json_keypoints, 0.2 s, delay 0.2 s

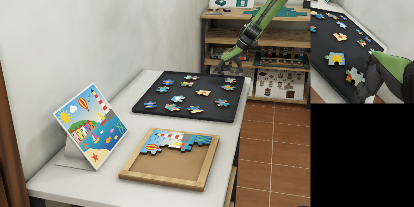R 178 -537 33, -4 4 -100, 93 -37 -5, 31, tips 16 15 107, 16 79 109, 6 44 74, -10 40 66. Base. Camera 971 935 623, -25 -88 -40, -96 29 -3
{"arm": {"points": [183.0, -540.9, 153.2, 154.1, -527.1, 34.7, 201.7, -546.1, 32.0], "thumb": [15.6, 15.0, 107.5], "index": [15.9, 79.0, 108.5], "middle": [6.4, 43.7, 74.1], "ring": [-9.9, 40.1, 66.1]}, "base": [0.0, 0.0, 0.000]}

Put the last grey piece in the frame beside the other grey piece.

{"arm": {"points": [175.1, -538.5, 129.4, 149.0, -527.7, 9.7, 198.9, -547.6, 9.1], "thumb": [14.8, 13.3, 109.1], "index": [15.1, 80.4, 110.0], "middle": [6.4, 43.7, 74.2], "ring": [-9.9, 40.1, 65.6]}}
